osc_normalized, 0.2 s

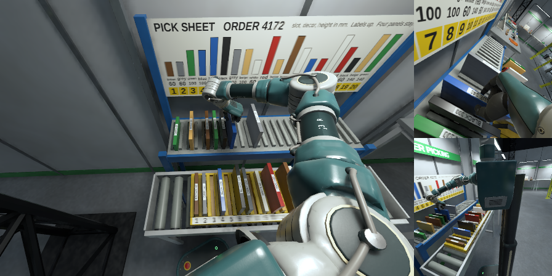R 554 -388 1034, 9 -4 -99, -40 -92 0, 15, tips 15 26 124, 15 68 126, 7 43 74, -10 40 66, -21 39 60. Base. Head -26 52. Camera 122 -38 1578, 55 -27 -79, -44 -90 0

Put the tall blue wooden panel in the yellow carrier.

[0.000, 0.000, 0.000, 0.000, 0.000, 0.000, 0.84, -0.001, 0.029, 0.006, 0.001, -0.038, 0.000, 0.000, 0.000, 0.000, 0.000, 0.000, 0.000, 0.000, 0.000, 0.000, 0.000, 0.000, 0.000, 0.000, 0.000]
